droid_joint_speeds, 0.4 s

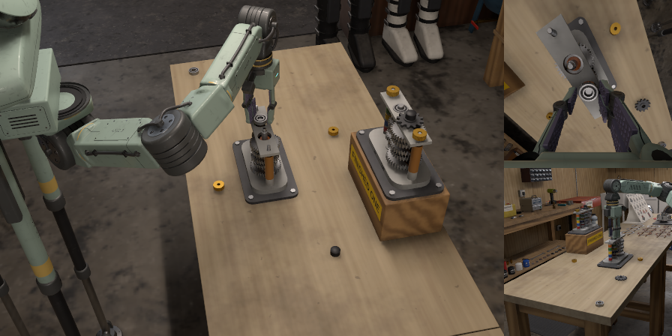R joints 53 112 -75 107 115 -97 -1, 667 42 158, 0 0 -100, -86 51 0, 37. Torso joints 607. Base. Camera 459 -1108 1054, 11 73 -68, 98 -19 -4

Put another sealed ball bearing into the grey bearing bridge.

[0.00, 0.01, 0.02, -0.01, 0.01, -0.02, 0.00, 0.69, 0.000, 0.000, 0.000, 0.000]
